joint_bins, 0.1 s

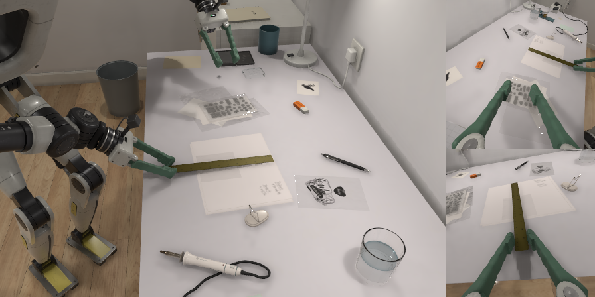R joints 105 12 -117 103 -4 -47 -86, 545 121 22, 53 59 -61, 75 -67 1, 28. L joints -29 61 56 129 -46 -4 -107, 453 498 155, 67 -30 -68, -41 -91 0, 44. Torso joints 365. Camera 1121 -404 708, -47 62 -63, 80 60 0

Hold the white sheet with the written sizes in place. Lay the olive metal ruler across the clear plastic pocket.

128 128 129 128 125 128 130 31 128 128 128 128 128 128 128 90 128
